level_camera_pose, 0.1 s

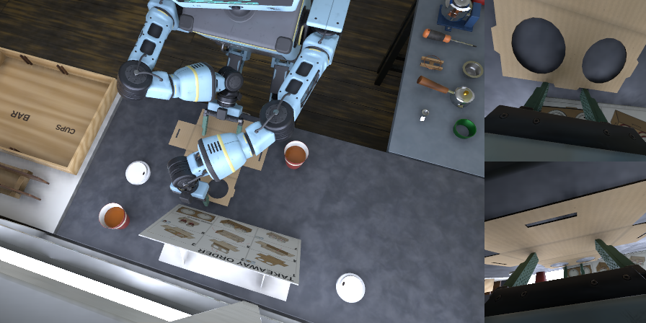R -120 1181 537, -21 72 -67, 96 0 -30, 110. L -194 1180 306, 6 99 -13, 95 -10 -31, 60. Base. Camera 1198, -3 94 35, 100 4 0
R470795384479572433596500470110 L451795326506599487595490469060 B500500500

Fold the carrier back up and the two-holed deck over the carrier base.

R470798384479573435595500470110 L452794328503599490594494466060
